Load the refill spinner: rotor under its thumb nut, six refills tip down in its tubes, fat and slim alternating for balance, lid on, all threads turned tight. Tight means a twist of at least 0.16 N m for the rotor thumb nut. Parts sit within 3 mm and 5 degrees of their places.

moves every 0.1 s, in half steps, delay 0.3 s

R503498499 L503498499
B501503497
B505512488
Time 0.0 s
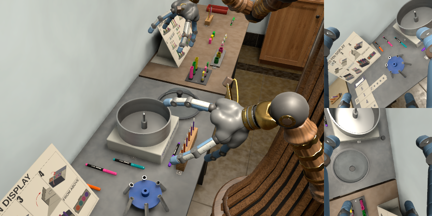C541 R515655559458590490471497596196t500390679i609500679m500609679r391500679e620645612 L524649401428561534540495592195t500610679i610500679m500390679r390500679e641685364

B510523475
L503502491 B514534463
B518543454
B522550447
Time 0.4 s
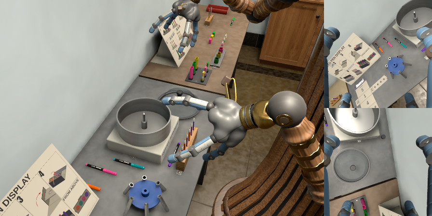C541 R517656560458590491473497596196t500390679i609500679m500609679r391500679e622645611 L522648402429561536542495591195t500610679i610500679m500390679r390500679e639685362

B525555441
B527557437
B527557437
B525555439
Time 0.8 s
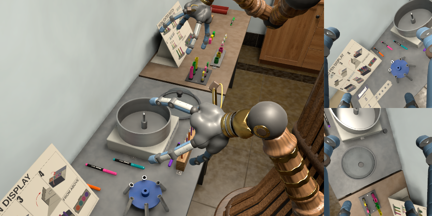C541 R530655556457590497487497599196t500390679i609500679m500609679r391500679e639645594 L512648399435561546555495584195t500610679i610500679m500390679r390500679e623685346

B523551444
B520545451
B516537460
B511527470
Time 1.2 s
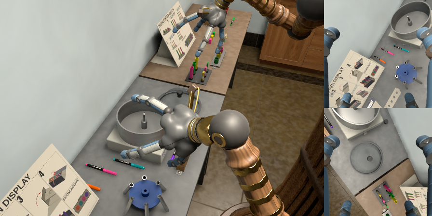C541 R544655551457590505507497600196t500390679i609500679m500609679r391500679e660645567 L497649401445561558570495572195t500610679i610500679m500390679r390500679e596685327

B507516482
hold
hold
hold
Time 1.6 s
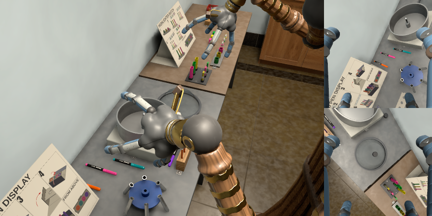C541 R553655546458590511518497598196t500390679i609500679m500609679r391500679e671645547 L489649402452561564577494563195t500610679i610500679m500390679r390500679e577685317

hold
hold
hold
hold
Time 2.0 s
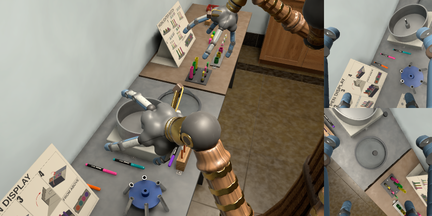C541 R554655548458590510518497598196t500390679i609500679m500609679r391500679e672645546 L490648404452561564577495563195t500610679i610500679m500390679r390500679e576685317

hold
hold
hold
hold
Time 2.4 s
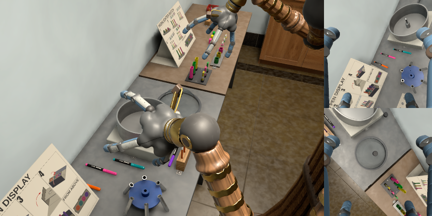C541 R553655547458590510518497598196t500390679i609500679m500609679r391500679e672645546 L489649403452561564577495563195t500610679i610500679m500390679r390500679e576685316

hold
R501500498502498501500
R500502500502496501500e496508494
R500502500504494501500e494514492
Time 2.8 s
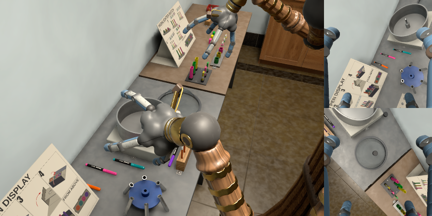C541 R553655547458590510518497598196t500390679i609500679m500609679r391500679e672645546 L489649403452561564577495563195t500610679i610500679m500390679r390500679e576685316

R497504501506494502500e495516490
R497506503506492502500e494520487
R496508505506490502500e493524485
R494510504508490503500e491526482
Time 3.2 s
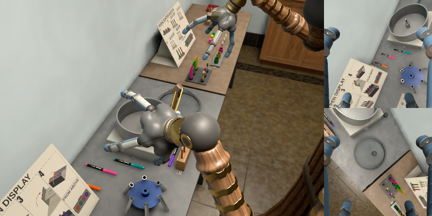C541 R553656548457590511514495599196t500390679i609500679m500609679r391500679e672647545 L489649403452561564577495563195t500610679i610500679m500390679r390500679e576685317

R494510504509488503500e491526478
R494512506510486501500e490532475
R493514508510484501500e486536474
R491516507512484502500e485538469
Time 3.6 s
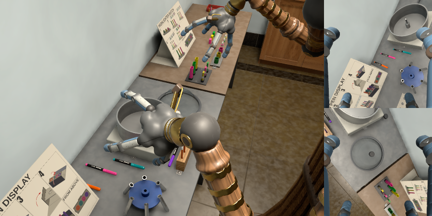C541 R551658549455588512507490599196t500390679i609500679m500609679r391500679e670652541 L489649403452561564577495563195t500610679i610500679m500390679r390500679e576685316

R491516507514484503500e484538467
R489516507514482503500e481540464
R489518507516482502500e478542460
R489520507517482500500e477542458
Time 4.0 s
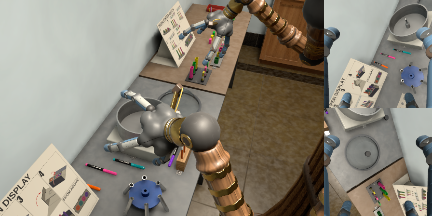C541 R549662552452587513495482598196t500390679i609500679m500609679r391500679e668659535 L489649403452561564577495563195t500610679i610500679m500390679r390500679e576685316

R488520509517480500500e475542457
R488522509519480500500e472542454
R487522506519480500500e468542451
R485522505520478498500e465540450
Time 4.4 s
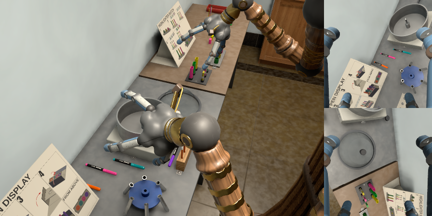C541 R546666554449584516481471594196t500390679i609500679m500609679r391500679e664668526 L489649403452561564577495563195t500610679i610500679m500390679r390500679e576685317

R487522506522478497500e463538449
R486522504522478497500e459538448
R484522503520478497500e455536446
R484520503521478495500e453532446
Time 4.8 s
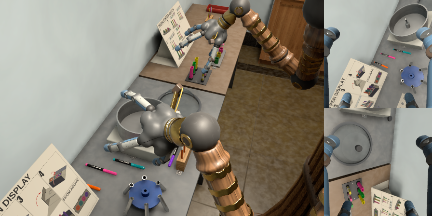C541 R542672556446582519465458584196t500390679i609500679m500609679r391500679e657677515 L489649403452561564577495563195t500610679i610500679m500390679r390500679e576685317

R485520501523478493500e451530445
R483520500523478493500e450528444
R481520500522478493500e447526445
R481518500522478491500e446522447
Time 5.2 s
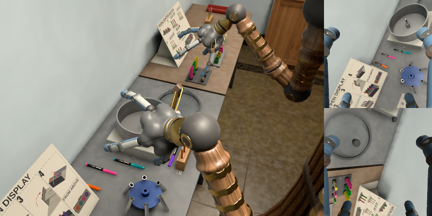C541 R538677558445580523450447568196t500390679i609500679m500609679r391500679e648685503 L489649403452561564577495563195t500610679i610500679m500390679r390500679e576685317

R482516498522478491500e444518447
R482514498522478491500e444516447
R480514495522478491500e444514449
R480512495520478490500e443510450
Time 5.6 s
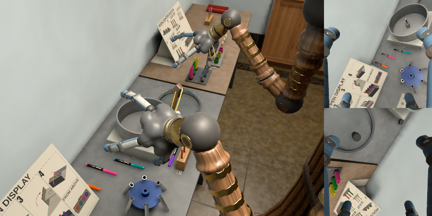C541 R534681558445579526436440548196t500390679i609500679m500609679r391500679e637691491 L489649403452561564577495563195t500610679i610500679m500390679r390500679e576685317

R480508495520478490500e441506452
R480508495518478490500e440502454
R482508496518480490500e441500456
R481506493518480490500e445498457
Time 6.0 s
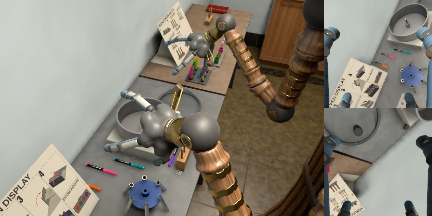C541 R529685558446579529425439526196t500390679i609500679m500609679r391500679e626694480 L489649403452561564577495563195t500610679i610500679m500390679r390500679e576685316

R483502494517482489500e446496460
R481500493517482489500e445492464
R482500496516482491500e447492464
R484500497514482490500e450492468
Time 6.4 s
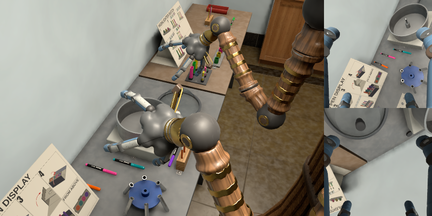C541 R524686557447579531418443504196t500390679i609500679m500609679r391500679e614694470 L489649403452561564577495563195t500610679i610500679m500390679r390500679e576685316

R485498495512484491500e453490471
R485498495512486491500e456488474
R488496498512486491500e462488476
R488496498511488493500e465488479
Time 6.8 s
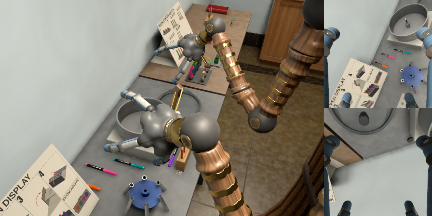C541 R520687556449579533414450486196t500390679i609500679m500609679r391500679e603692463 L489649403452561564577495563195t500610679i610500679m500390679r390500679e576685317

R489496496508488494500e467490480
R491496495508490494500e470492483
R492494497506492494500e473492486
R494496498506492496500e478492490
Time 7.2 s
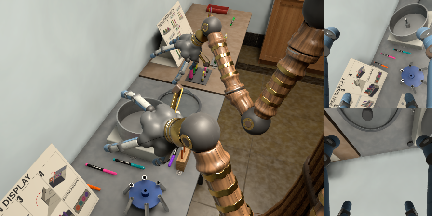C541 R517686556450580534414457473196t500390679i609500679m500609679r391500679e595690458 L489649403452561564577495563195t500610679i610500679m500390679r390500679e576685317

R496496499505494498500
R498498499503496499500e487494493
R500498500501498498500e486494493
Re491496495
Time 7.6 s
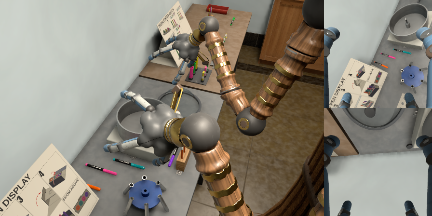C541 R515685555450580534414462465196t500390679i609500679m500609679r391500679e589688455 L489649403452561564577495563195t500610679i610500679m500390679r390500679e576685317

hold
hold
hold
hold
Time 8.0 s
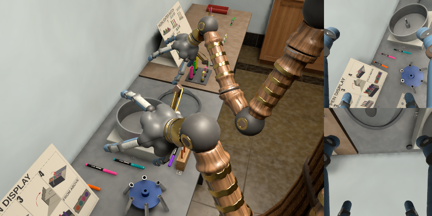C541 R514685555451580534415463463196t500390679i609500679m500609679r391500679e587687454 L489649403452561564577495563195t500610679i610500679m500390679r390500679e576685317

hold
R504496499
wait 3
Rt500500499i497500500m500497500r503500500
Rt500521507i483500505m500483505r517500505
Rt500526508i483500505m500483505r517500505
Rt500526507i483500504m500483504r517500504
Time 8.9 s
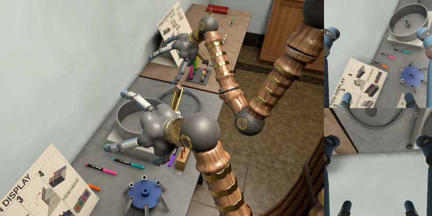C541 R515685555451580534415463464196t500390679i609500679m500609679r391500679e587687454 L489649403452561564577495563195t500610679i610500679m500390679r390500679e576685317

Rt500527504i483500503m500483503r517500503
Rt500523502i483500502m500483502r517500502
Rt500519501i483500502m500483502r517500502
Rt500512499i483500501m500483501r517500501
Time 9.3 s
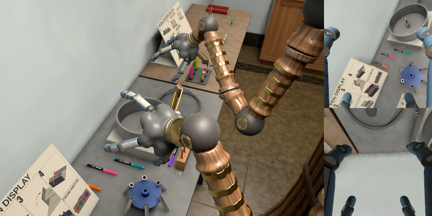C541 R515685555451580534415463464155t500417687i591500684m500591684r409500684e587687454 L489649403452561564577495563195t500610679i610500679m500390679r390500679e576685317

Rt500508498i483500500m500483500r517500500
Rt500508497i483500499m500483499r517500499
Rt500510496i483500498m500483498r517500498
Rt500511496i483500498m500483498r517500498
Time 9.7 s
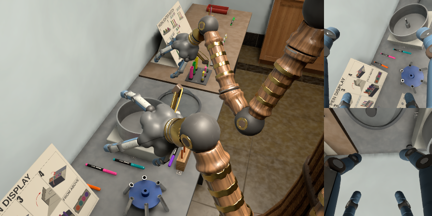C541 R515685555451580534415463464111t500440688i571500686m500571686r429500686e587687454 L489649403452561564577495563195t500610679i610500679m500390679r390500679e576685317

R503500499t500511495i483500497m500483497r517500497 L503500499t500497500i497500500m500503500r503500500
R498502499503496499500t500509495i484500496m500484496r516500496 L502506501498500499500t500492500i491500500m500509500r509500500
R492506497504492495500i484500496m500484496r516500496 L503512503494502498500t500488500i488500500m500512500r512500500
R482512496503486491500i487500497m500484495r513500497 L503518503493504495500t500489500i489500500m500511500r511500500
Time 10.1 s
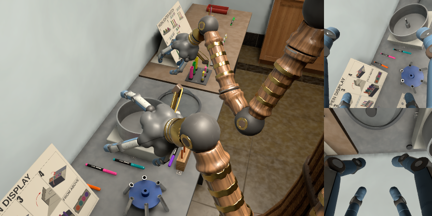C541 R515685555451580534415463464078t500453683i551500684m500551684r449500684e587687454 L489649403452561564577495563195t500610679i610500679m500390679r390500679e576685317

R472516495505480487500i491500498m500485494r509500498 L501526504491504495500t500492500i489500500m500511500r511500500
R463520496508474484500m500485494 L502534507487504493500t500495500i489500500m500511500r511500500
R461524495508472484500m500485493 L503540510486506493500t500495500i489500500m500511500r511500500
R462524493508472484500m500486492 L503546510484506492500t500494500i489500500m500511500r511500500e475488487
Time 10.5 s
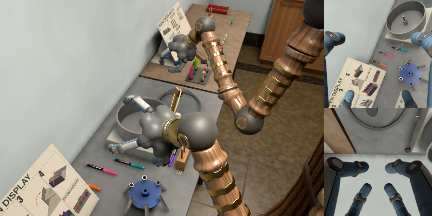C541 R512687555453582532416469456052t500460679i533500680m500531679r467500680e587687456 L489652403455564562578495562173t500597679i597500679m500403679r403500679e575685316

R461524491508470484500m500486492 L503550510482506492500t500493500i489500500m500511500r511500500
R460524492507470481500m500487491 L503552510481508489500t500492500i488500500m500512500r512500500
R460524494507472481500m500487491e462482506 L503552510481508489500t500491500i488500500m500512500r512500500
R458524494508472484500m500488490e466482505 L503552510480508491500t500491500i488500500m500512500r512500500
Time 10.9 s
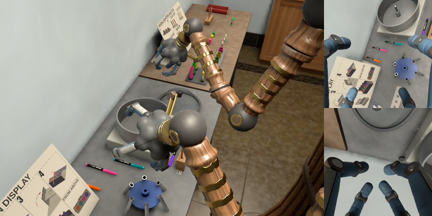C541 R503693553457586527424482437034t500460679i530500679m500514670r470500679e582686458 L489662405461573556581498559153t500590679i583500679m500417679r417500679e572683315

R458524492508470484500m500488490e470484507 L501554509480508491500t500491500i488500500m500512500r512500500
R458526492508470484500m500489489e470484508 L503554510481506489500t500491500i488500500m500512500r512500500
R456526491505470485500m500489489 L504552508481506489500t500491500i488500500m500512500r512500500
R455528490505470485500m500490488 L502552507482508492500t500489500i488500500m500512500r512500500
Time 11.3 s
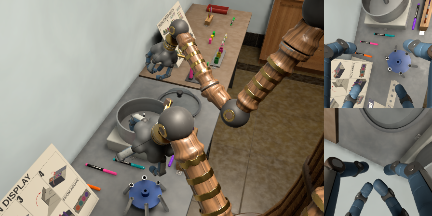C541 R493699552464591523439496421019t500460679i530500679m500499659r470500679e574682460 L489675407470584546584500554129t500579679i569500679m500431679r431500679e566680314

R454530492505470485500m500491488 L502554507482508492500t500488500i488500500m500512500r512500500e466484501
R452532492503470486500m500491488 L502554507480508491500t500488500i487500500m500513500r513500500e461480501
R450532491503470486500m500492487 L502552507480506491500t500488500i487500500m500513500r513500500e463482508
R453536490503468486500m500493487 L502552507481506489500t500487500i487500500m500513500r513500500
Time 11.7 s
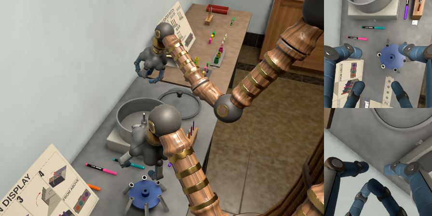C541 R483706550471594519459506409006t500460679i530500679m500486646r470500679e568679463 L490687409479591535587501549102t500567679i555500679m500445679r445500679e560678314

R457540489502468488500m500494488 L502554505482508490500t500487500i487500500m500513500r513500500
R459544490500468487500m500496490 L501552503482508492500t500487500i488500500m500512500r512500500
R462546489500468487500m500498492 L503552503482506492500t500487500i494500500m500506500r506500500
R465550490502468488500m500500494 L503548503482506492500t500487499i495500499m500505499r505500499e469484517
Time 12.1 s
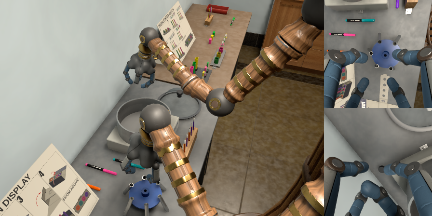C541 R472714548478597515483511402000t500460679i530500679m500477631r470500679e560674466 L490700410488597521590501545072t500551679i541500679m500459679r459500679e553674316

R468552489502468488500 L501544503484506492500t500497499i494500498m500506498r506500498e469482517
R472548490501470490500 L501536503487506493500t500490495i482500492m500518492r518500492e476486515
R475540491501474492500 L502530501491504495500t500496500i499500500m500501500r501500500
R486530493500482494500 L503522499492502497500t500494498i494500497m500506497r506500497
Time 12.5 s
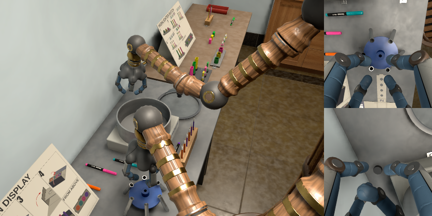C541 R464726546486598510509512401000t500460679i530500679m500474621r470500679e554670471 L490711410496600508592501540047t500535679i532500679m500468679r468500679e547672319

R491516495501490496500 L503514499494502498500t500489496i487500493m500513493r513500493
L503506499t500500502i506500503m500494503r494500503
R501498498 Lt500500501i501500501m500499501r499500501
L501498498500500500500t500507504i514500506m500486506r486500506
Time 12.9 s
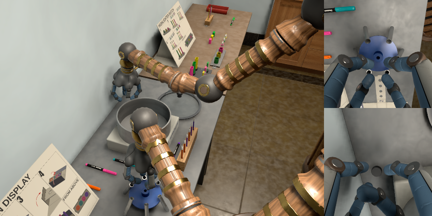C541 R459734544491599509527511404000t500460679i530500679m500475620r470500679e550665476 L490718410500600501593500537033t500529677i523500676m500477676r477500676e544670322

hold
hold
hold
R503498499 L503498497
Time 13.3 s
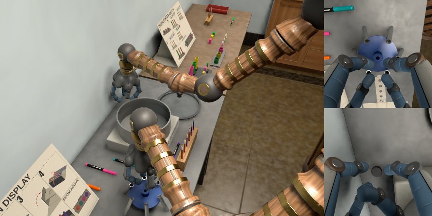C541 R459735544491599509528511405000t500460679i530500679m500475620r470500679e550665476 L490718410500600500593500536035t500529678i525500677m500475677r475500677e543670323

hold
hold
hold
hold
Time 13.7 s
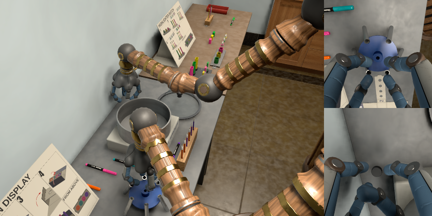C541 R458735544491599509528511405000t500460679i530500679m500475620r470500679e550665476 L490718410500600500593500536041t500531679i530500678m500470678r470500678e543670323

Re501500515
Re508504526
Re511506529
R503498499e509504529
Re509502529
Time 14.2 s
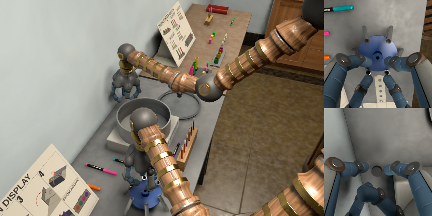C541 R458735544491599509527511405000t500460679i530500679m500475620r470500679e550665477 L490718410500600500593500536041t500531679i530500678m500470678r470500678e543670323

Re509502529
Re509502529
hold
Re499496515
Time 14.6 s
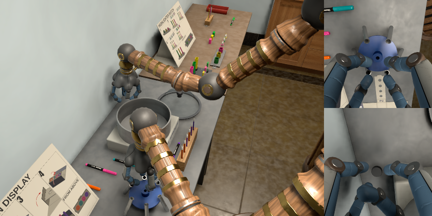C541 R458735544492599509528511405000t500460679i530500679m500475620r470500679e554668482 L490718410500600500593500536041t500531679i530500678m500470678r470500678e543670323

hold
hold
hold
R501504498 L503506497
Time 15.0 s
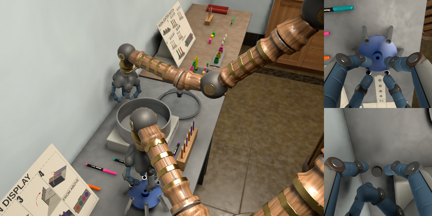C541 R458735544491599509527511405000t500460679i530500679m500475620r470500679e556669486 L490718410500600500593500536041t500531679i530500678m500470678r470500678e543670323

R498510495 L503514499
R492520493 L503528499
R488528492498498499500 L503542499
R488532492 L503548499e508506501
R489532494 L503546499
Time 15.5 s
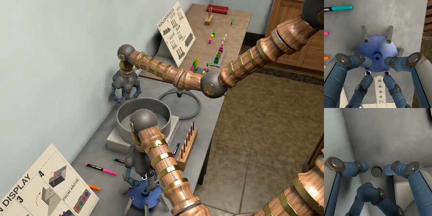C541 R458736544491599509527511404000t500460679i530500679m500475620r470500679e556668487 L490720410500600500593500537041t500531679i530500678m500470678r470500678e544670323

R494528494 L501542498
R498522495 L503538499
R499520497 L501528498
R501520498 L501518498
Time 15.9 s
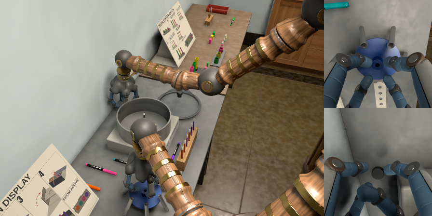C541 R455744542492599508528510405000t500460679i530500679m500475620r470500679e553666488 L490730410500600500593500536041t500531679i530500678m500470678r470500678e546672323

R501514498 L503508499
R501510498
hold
R503500499
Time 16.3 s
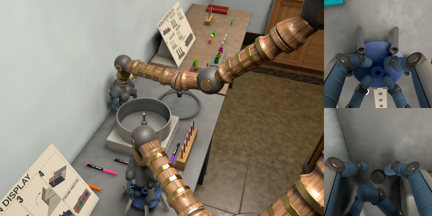C541 R454749542492599508528510405000t500460679i530500679m500475620r470500679e552665489 L490737410500600500593500536041t500531679i530500678m500470678r470500678e548674324

hold
hold
Rr504500500
Ri496500500
